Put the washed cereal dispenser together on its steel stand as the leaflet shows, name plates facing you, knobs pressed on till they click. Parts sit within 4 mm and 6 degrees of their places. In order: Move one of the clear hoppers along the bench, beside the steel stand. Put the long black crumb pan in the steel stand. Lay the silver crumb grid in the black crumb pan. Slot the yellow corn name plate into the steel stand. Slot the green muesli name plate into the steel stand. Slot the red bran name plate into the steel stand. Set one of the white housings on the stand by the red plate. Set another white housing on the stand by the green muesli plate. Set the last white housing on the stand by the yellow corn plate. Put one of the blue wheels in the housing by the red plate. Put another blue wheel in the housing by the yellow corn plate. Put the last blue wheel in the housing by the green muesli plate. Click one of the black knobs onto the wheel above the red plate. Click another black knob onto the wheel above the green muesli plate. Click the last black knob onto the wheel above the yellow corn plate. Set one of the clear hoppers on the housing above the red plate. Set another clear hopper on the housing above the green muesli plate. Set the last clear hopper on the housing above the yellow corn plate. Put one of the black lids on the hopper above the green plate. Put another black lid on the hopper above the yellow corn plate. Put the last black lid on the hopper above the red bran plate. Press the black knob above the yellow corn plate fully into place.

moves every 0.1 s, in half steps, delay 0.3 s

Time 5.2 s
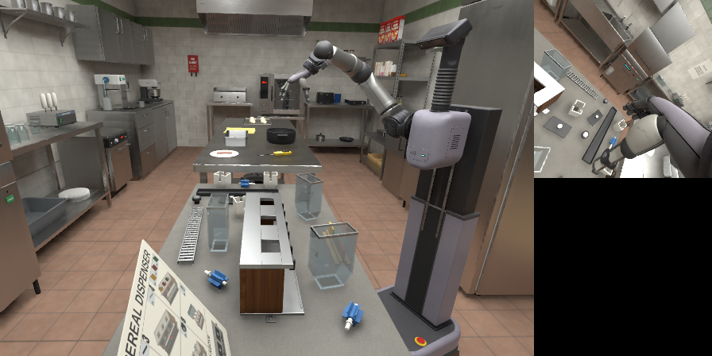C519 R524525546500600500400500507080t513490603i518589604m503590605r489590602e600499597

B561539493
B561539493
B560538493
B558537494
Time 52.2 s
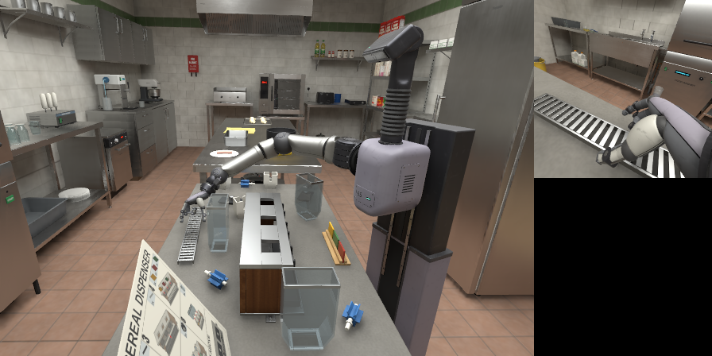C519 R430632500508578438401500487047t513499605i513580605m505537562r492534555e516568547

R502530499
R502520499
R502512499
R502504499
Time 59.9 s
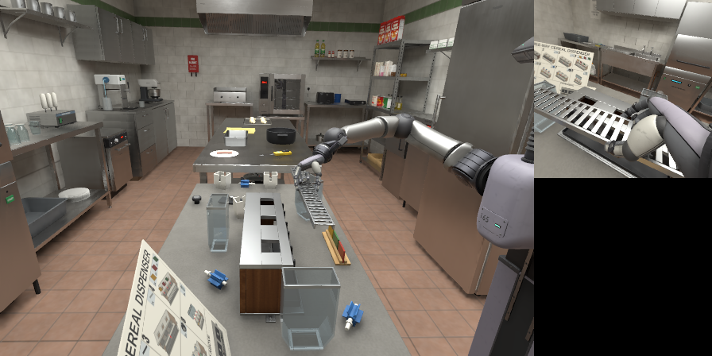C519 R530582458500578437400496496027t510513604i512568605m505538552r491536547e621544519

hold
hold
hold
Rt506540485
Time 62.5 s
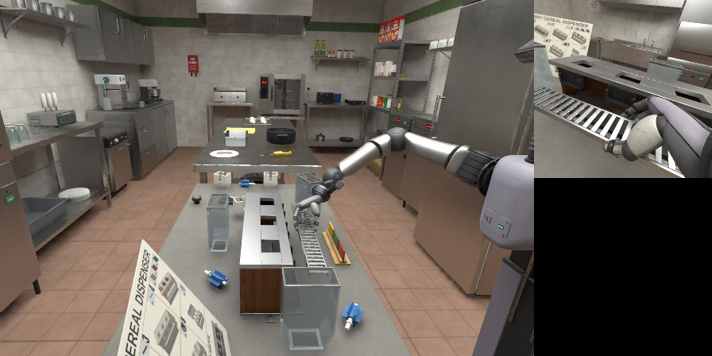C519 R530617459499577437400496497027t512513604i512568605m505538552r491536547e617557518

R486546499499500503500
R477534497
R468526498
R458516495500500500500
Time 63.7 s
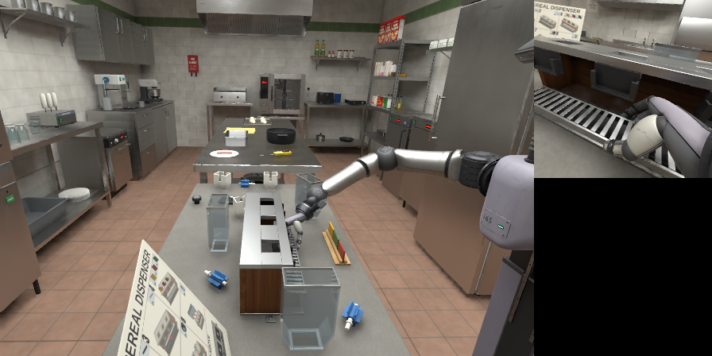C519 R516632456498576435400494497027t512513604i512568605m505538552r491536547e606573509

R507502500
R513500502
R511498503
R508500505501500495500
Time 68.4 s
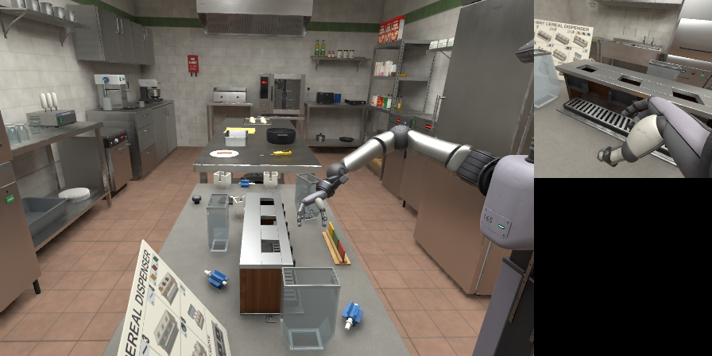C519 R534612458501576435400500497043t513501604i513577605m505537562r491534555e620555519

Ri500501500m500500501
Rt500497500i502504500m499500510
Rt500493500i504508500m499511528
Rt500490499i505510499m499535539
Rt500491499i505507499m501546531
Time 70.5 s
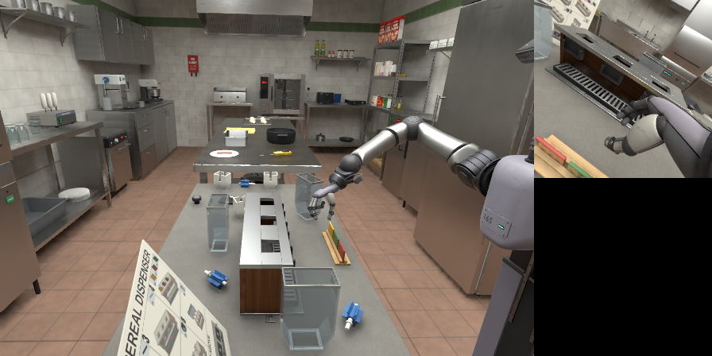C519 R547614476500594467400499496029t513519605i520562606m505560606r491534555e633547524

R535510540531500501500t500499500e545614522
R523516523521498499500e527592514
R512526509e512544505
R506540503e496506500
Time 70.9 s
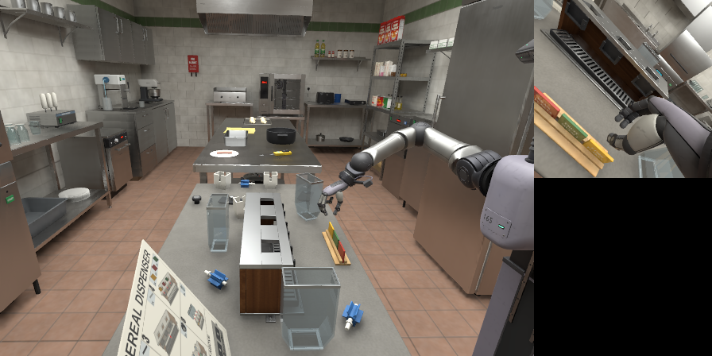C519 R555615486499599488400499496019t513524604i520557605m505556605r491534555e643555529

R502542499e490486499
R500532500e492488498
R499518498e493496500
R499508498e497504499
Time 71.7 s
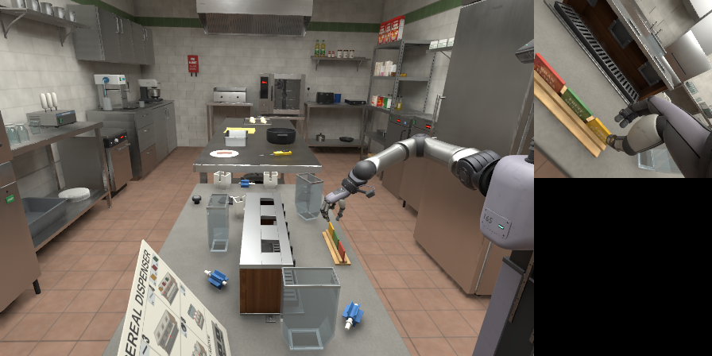C519 R558623491500600500400500495022t513522605i520556606m505557606r491534555e645564530

hold
hold
hold
hold
R499500498
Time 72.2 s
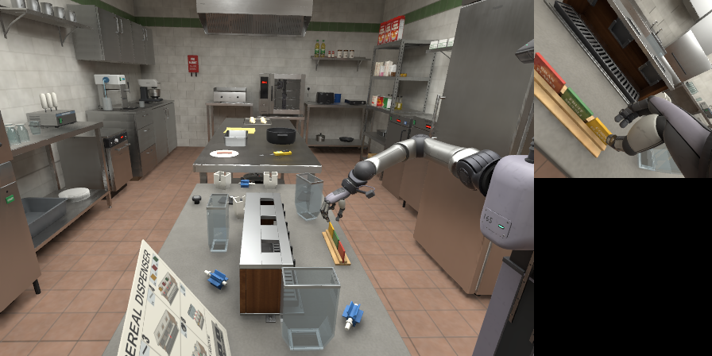C519 R558624491500600500400500495022t513522605i520556606m505557606r491534555e645564530

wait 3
R498512497500502500500
R497524495
R497532495502502499500
R497532495
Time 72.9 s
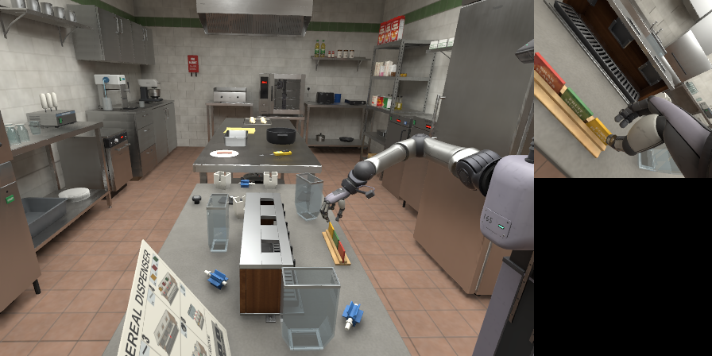C519 R558624491500600500400500495022t513522605i520556606m505557606r491534555e645564530

R498526497
R499520498
hold
hold
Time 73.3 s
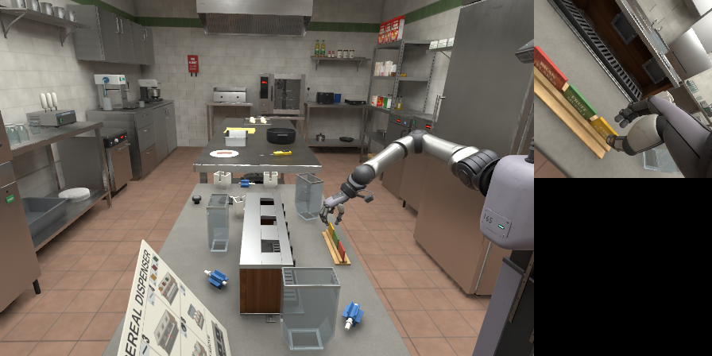C519 R558628491500600500400500496022t513522605i520556606m505557606r491534555e642560529

hold
hold
Rt500505500i500494500m500494500
hold
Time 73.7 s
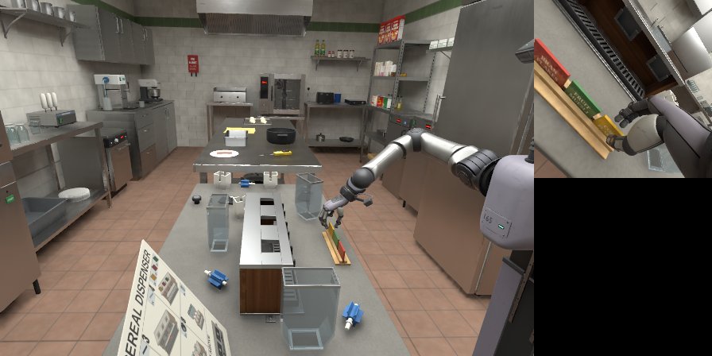C519 R558631491500600500400500496022t513522605i520556606m505557606r491534555e640558528

Rt500505500i500494500m500494500
Rt500505500i500494500m500494500
Rt500505500i500494500m500494500
Rt500505500i500493500m500494500
Rt500505499m500495499
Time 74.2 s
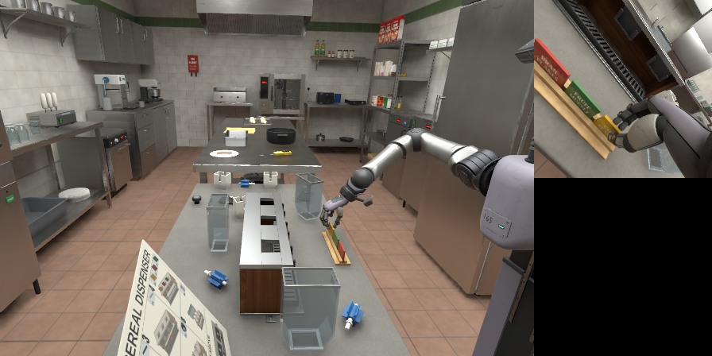C519 R558631491500600500400500496010t513527605i520550606m505550606r491534555e640558528

Rt500503499i500497499m500498499
R501500497t501509497i499496498m500497498r500500499
Rt501514495i498495497m500495497r500500497
Rt501515495i499496498m500495497
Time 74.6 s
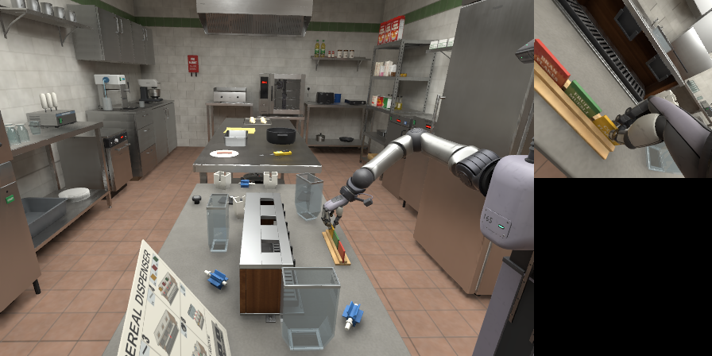C519 R558631491500600500400500496002t513530605i520545606m505545606r491534555e640558528

Ri499496497r500500498
Rt502514495r500500498
Ri499495497r500500498
hold
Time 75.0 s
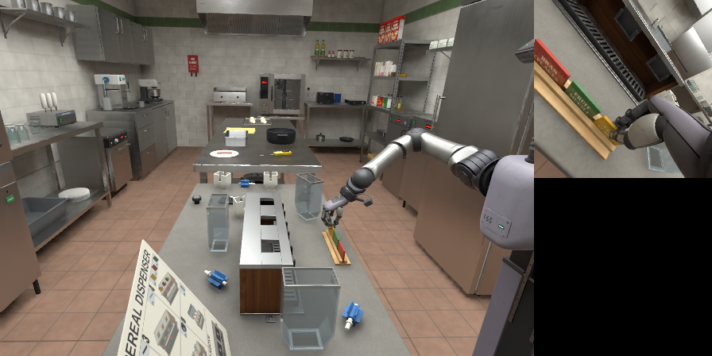C519 R558631491500600500400500496000t513530605i520543606m505544605r491534552e640558528

Rt501512496i498493498m499494497r500501498
R499496498
R499476498
R498452497r500501498
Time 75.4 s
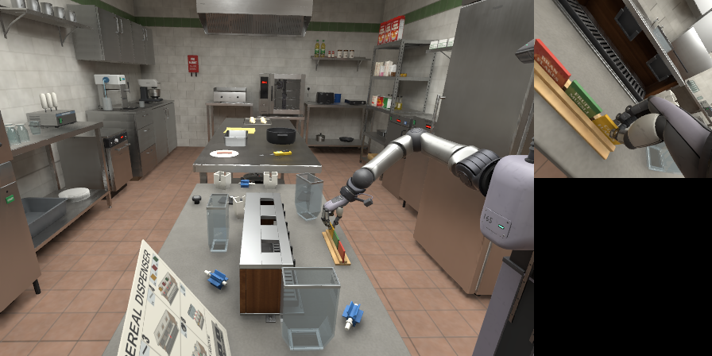C519 R558631491500600500400500496000t513532604i520545605m506545605r491534550e640558528

R491424480e504490500
R479408461
R463406434
R452416410
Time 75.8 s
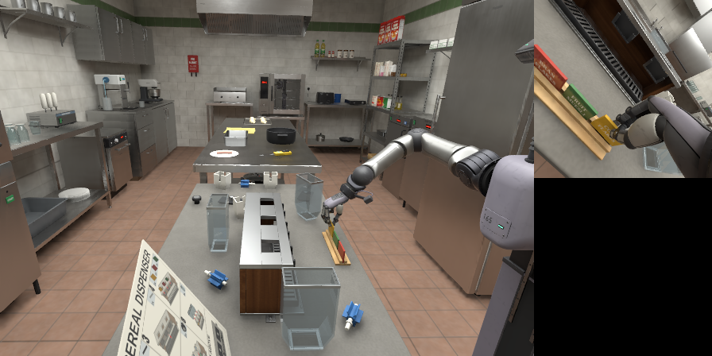C519 R557627490500600500400500496000t513532604i520545606m505545605r491536548e641559529

R441430393
R435440383
R434448376
R433450375
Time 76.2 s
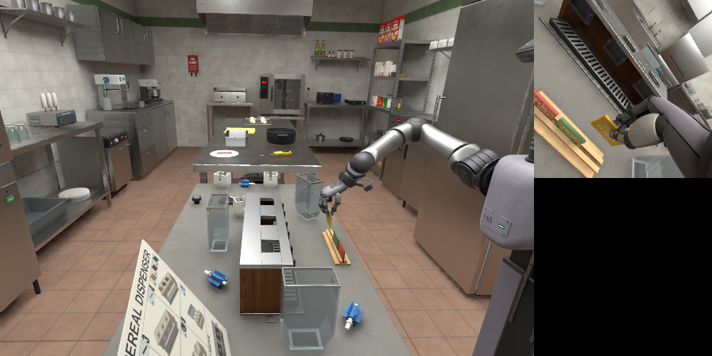C519 R552613481500600501400500496000t513532604i520545606m505545605r491536547e635548525

R433452375e415456404
R434452376
R434452376
R435452378
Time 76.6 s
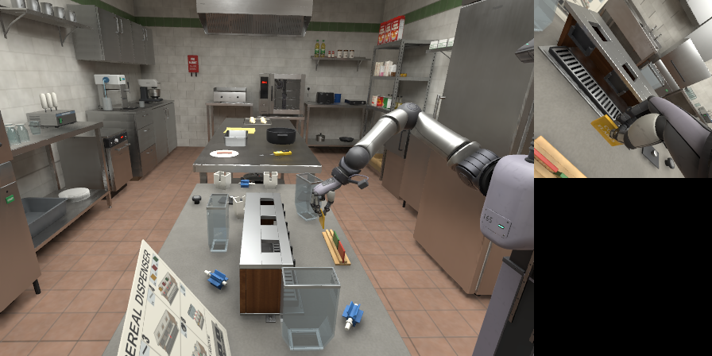C519 R543606465500600501400500497000t513532604i520545606m505545605r491536547e620534511

R434452376
R435452378e442502395
R435452378e446512393
R439454381e452520391
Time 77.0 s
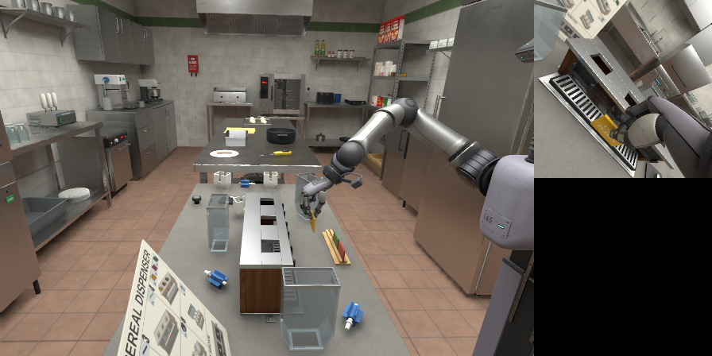C519 R530597444501600501400501497000t513532604i520545606m505545605r491536547e608529495

R448460396498500501500e461520402
R461470418
R475484450
R486500473
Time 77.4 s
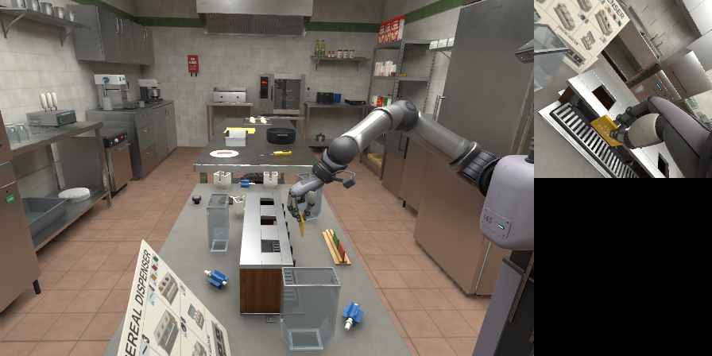C519 R520590425501600501400501496000t513532604i520545606m505545605r491536547e599530478

R495520487
R499536494
R501536497
R502526499
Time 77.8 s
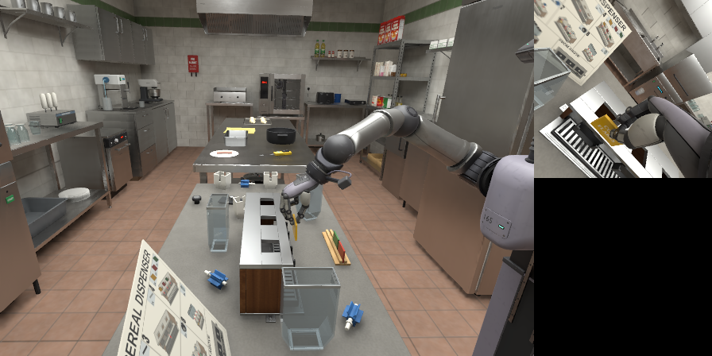C519 R516588417501600500400501497000t513532604i520545606m505545605r491536547e595533468

hold
hold
hold
hold
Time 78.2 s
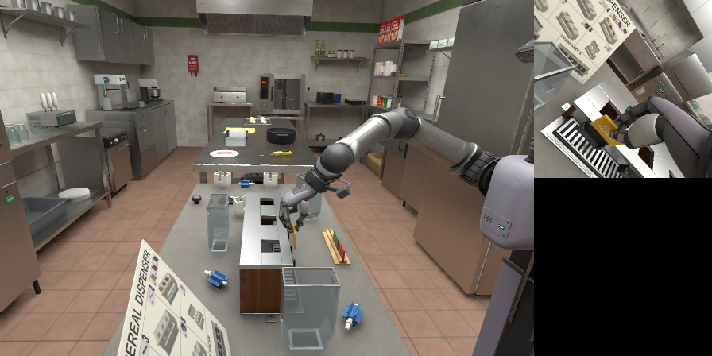C519 R515593416500600500400500497000t513532604i520545606m505545605r491536547e594534467

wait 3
Rt502512496i499493497m500495498
hold
hold
R504508502490500503500
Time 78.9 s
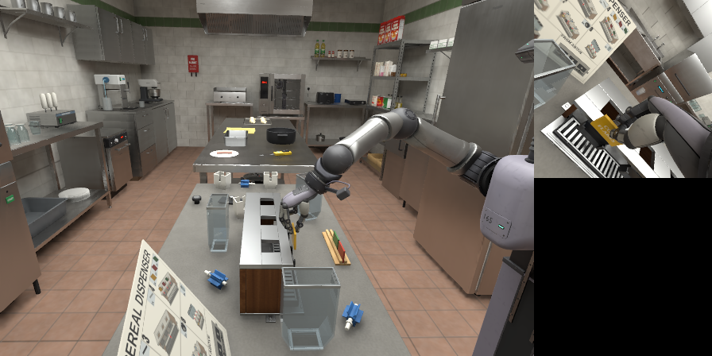C519 R515594416500600500400500497000t513532604i520545606m505545605r491536547e594535467

R506516506481500507500
R507526508476500507500
R504528507479500503500
R499522503
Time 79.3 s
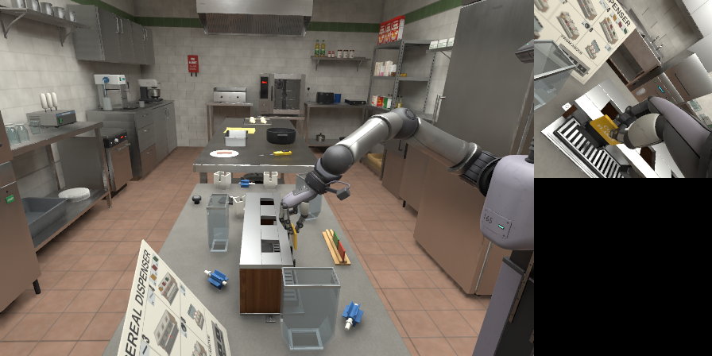C519 R515594416500600498400500497000t513532604i520544606m506545606r491536547e594535467

R496514500
R494506497
R495502499
R496506498
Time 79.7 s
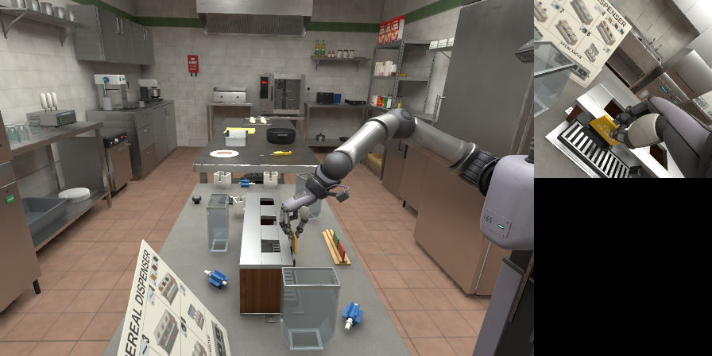C519 R516598417498599487400497497000t513532604i520544606m506545606r491536547e595535472

R499510498e497510502
R501510502e498508504
R502506503e500506507
R503502505
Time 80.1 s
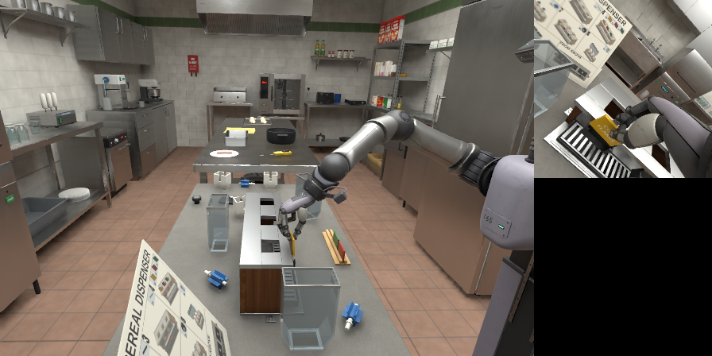C519 R514599417498599487400497497000t513532604i520544606m506545606r491536547e594537472

R503500505
R502500503504500502500
R502502499508500502500
R503506494514500501500
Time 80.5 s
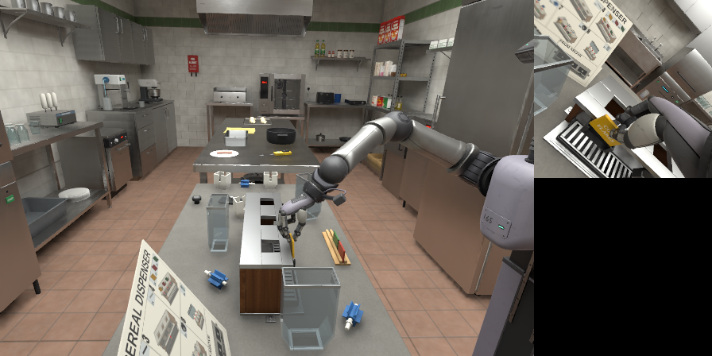C519 R514601418498599487400497497000t513532604i520544606m506545606r491536547e594538473

R504510486519500500500
R504510486519500500500
R504508486517500502500t503512495m499494497
hold
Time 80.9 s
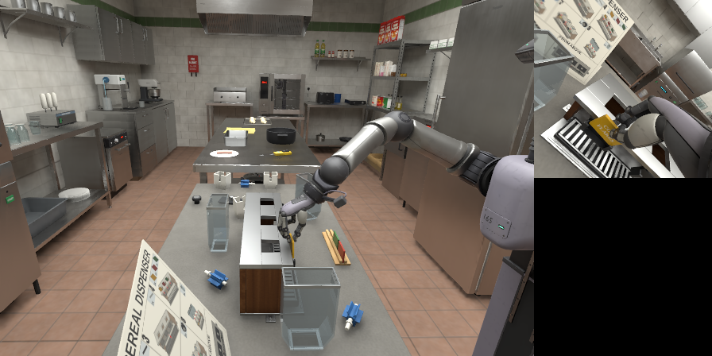C519 R515602418497600491400497497000t513532604i520544606m506545606r491536547e594537472

R505504492507500500500
hold
hold
R501504495
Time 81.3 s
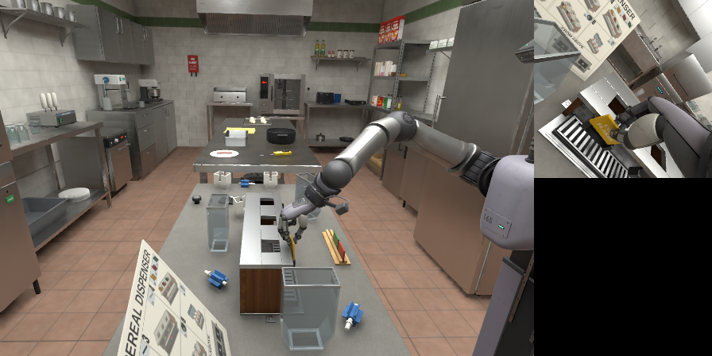C519 R515602417496600500400496497000t513532604i520544605m505545606r491536547e593537467

hold
hold
hold
Rt502506498i499497498m500497498
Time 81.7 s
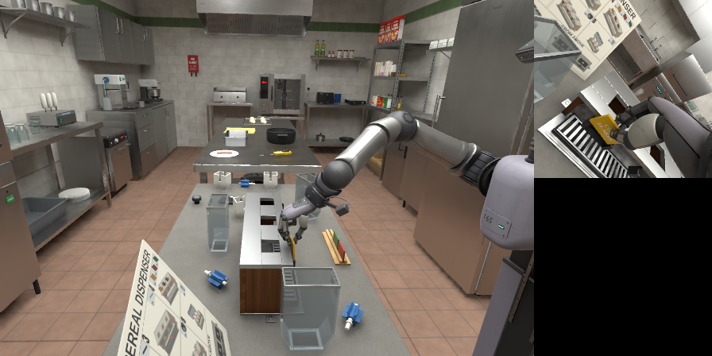C519 R515602417496600501400496497000t513532604i520544605m505545606r491536547e593537466

Rt501500500i500499500m500499500
Rt500499500i500502500m500502500
Rt500498500i500503500m500503500
Rt500497500i500504500m500504500
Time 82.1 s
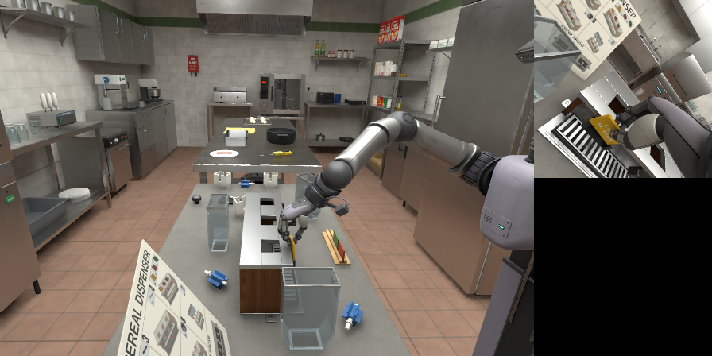C519 R515603417496600501400496497001t513531604i520545605m505545606r491536547e593537466

Rt500494500i500508500m500508500r500499502
Rt500496500m500506500r500499504
Rr500498505
Rr500499505
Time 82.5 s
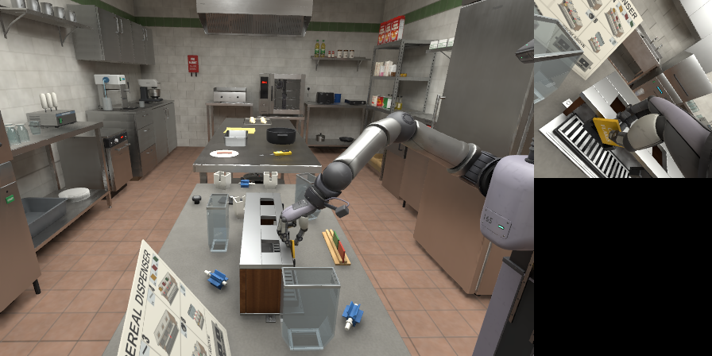C519 R515603416497600501400497496008t513528604i521548605m505549606r491536547e593537466

Rr500499504
hold
hold
R502498499485498497500
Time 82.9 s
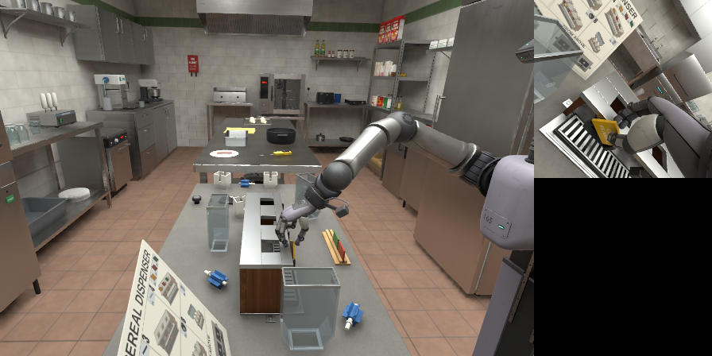C519 R515603416497600501400497496016t513525604i520554605m505554606r491534553e593537466

R502496499469498495500
R503496501458496492500
R501496502455496491500
R503496501466496494500
hold
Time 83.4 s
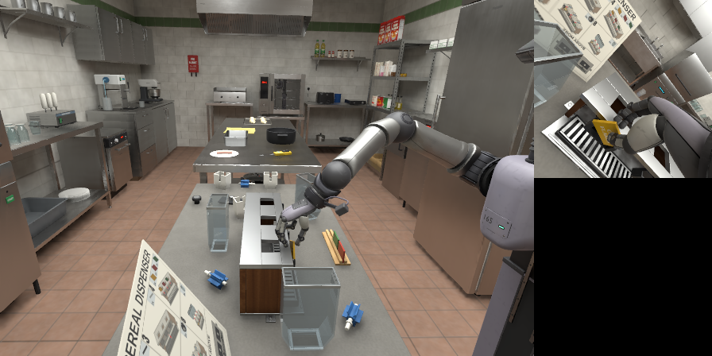C519 R515603416498600495400497496016t513525604i520554605m505554606r491533555e593538468

hold
hold
hold
hold
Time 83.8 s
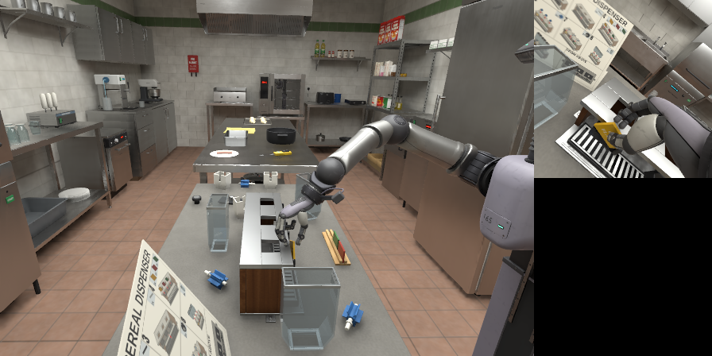C519 R515603416502597476400500494016t513525604i520554605m505554605r491533555e593541476

Rt499504501i499494500m500494500
hold
Rt500505500i500494500m500494500
Rt500506500i500494500m500494500
Rt500506500i500494500m500494500
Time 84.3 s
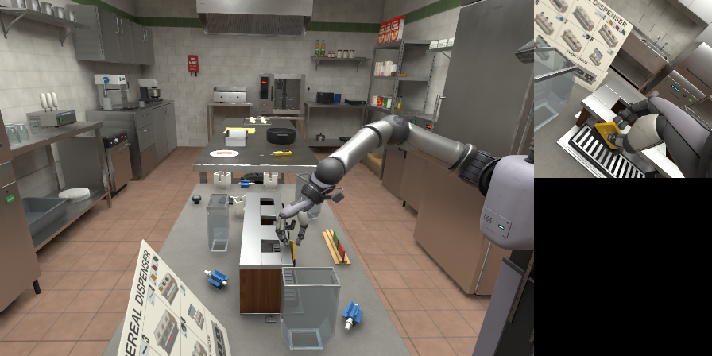C519 R515602416502597474400500494012t513526605i520551606m506551606r491533555e593541476

Rt500506500i500494500
Rt501506498i499497499m499498498
Rt501511495i498496497m499496496r500501498
Rt501513494i498496497m499495496r500500497
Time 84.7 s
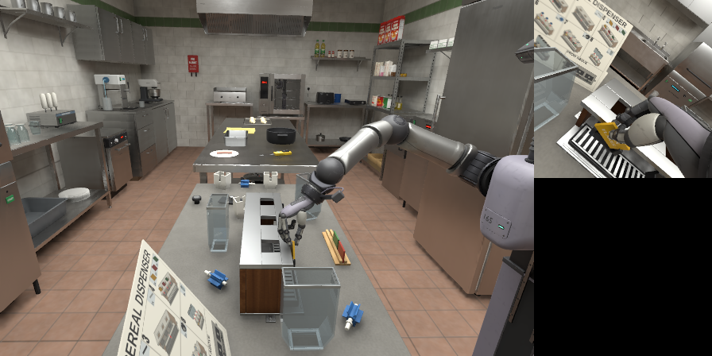C519 R515602416502597474400500494002t512531606i520545606m506545606r491533555e593541476

Rt501511496i499497498m500496498
Rt502509497r500500498
Rr500500498
Rt501509497i499495498r500500498
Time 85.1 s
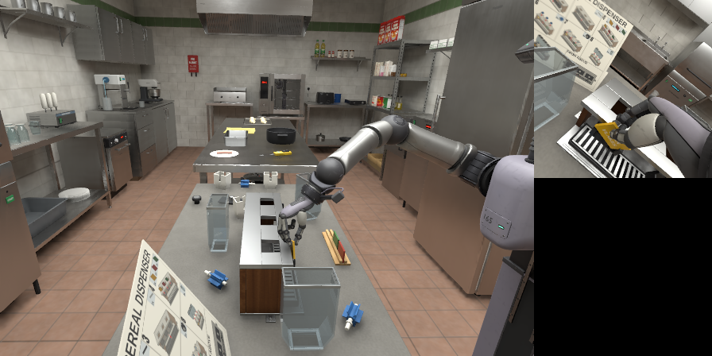C519 R515603416502597474400500494001t512532604i519545605m505545605r491534553e593541476

hold
Rr500501498
hold
R501498497503500501500
R501492495514504504500r500501498e500492484
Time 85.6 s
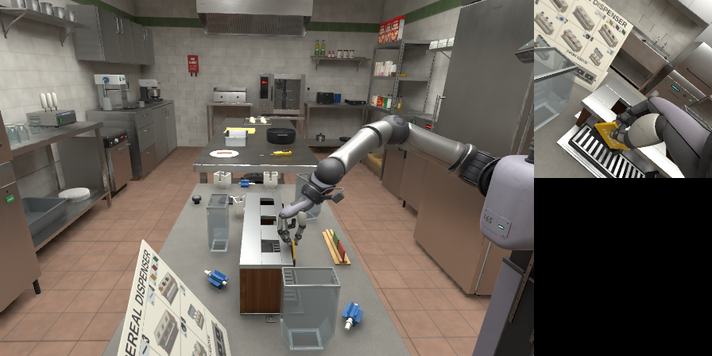C519 R515603416502597474400500494001t512532604i520545605m505545605r491534550e593541476

R500486493527506507500
R501482490539506507500
R500484488545504506500
R501488486546502503500
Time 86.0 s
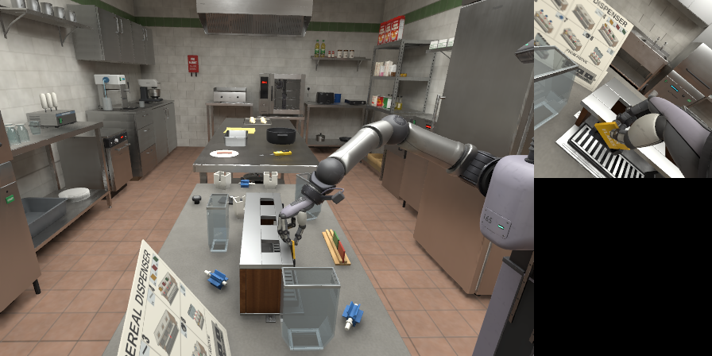C519 R515603416501597476400500494001t512532604i520545605m505545605r491535548e593541476

R500492484543502502500
R502494487531500501500
R502496492
R502498496507500500500
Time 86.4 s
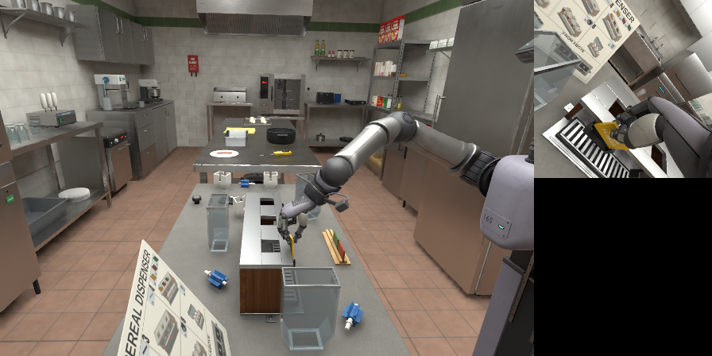C519 R515600415498600497400498497001t512532604i520545605m505545605r491535547e593537466

hold
hold
hold
hold
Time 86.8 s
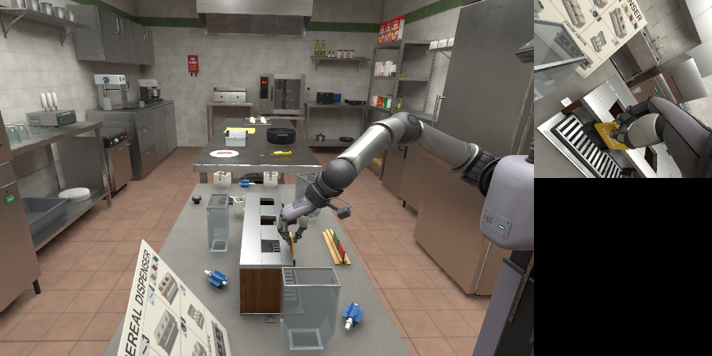C519 R515600414498599511400498497001t512532604i520545605m505545605r491535547e593537460

R502500496508500502500
R503502494516500504500
R503504489521500504500
R504504486521500504500
R503506489517500502500
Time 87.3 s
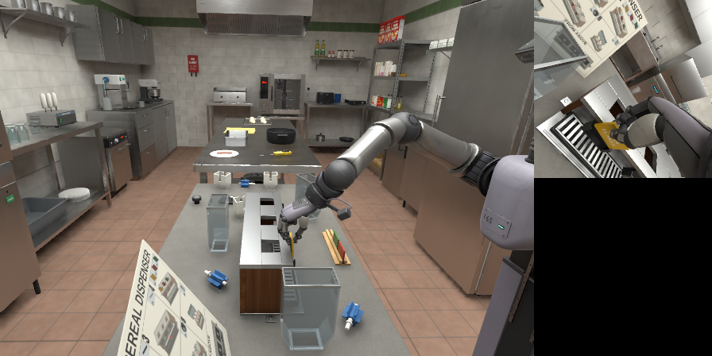C519 R515600414497599513400498497001t512532604i520545605m505545605r491535547e593537459

R502506492516500500500
R501508495512500500500
R503508494510500501500
R502506496
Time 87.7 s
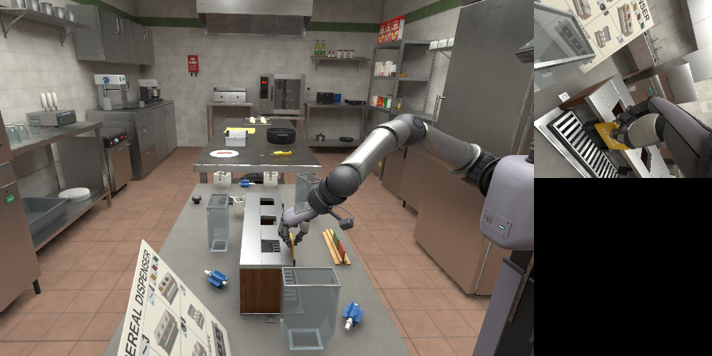C519 R515601413496597523400496496001t512532604i520545605m505546605r491535547e593537454

hold
hold
hold
Rt501507498i500497499r500501500
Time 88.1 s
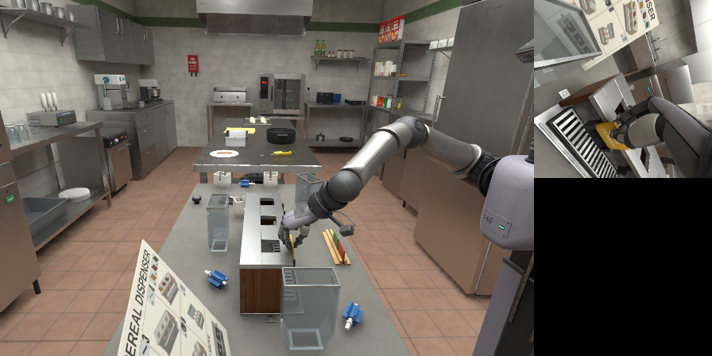C519 R515603412495596528400496496001t512532604i520545605m505546605r491535547e593538451

Rt500502499i500499499m500499499r500501500
Rt500499500i500501500m500501500r500499500
Rt500498500i500502500m500502500r500499500
Rt500497500i500504500m500504500
Rt500496500i500505500m500505500
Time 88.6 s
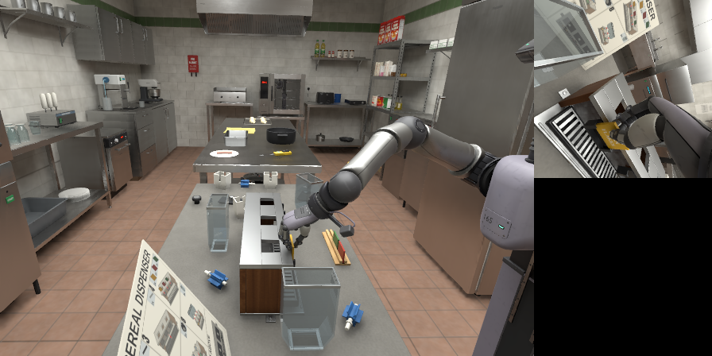C519 R515603412495596528400496496002t512531604i520546605m506546605r491536547e593538451

Rt500496500i500507500m500506500r500499504
Ri500505500
Rr500500506
Rr500500505
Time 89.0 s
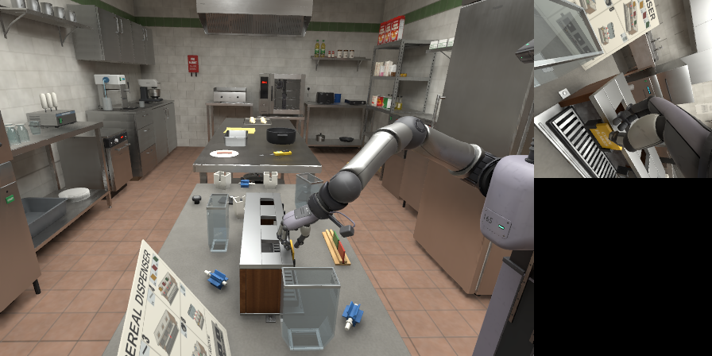C519 R515603412495596528400496496010t512527605i520550605m506551605r491535547e593538451

hold
hold
R503484501t500496500i500503500m500503500
R509470507
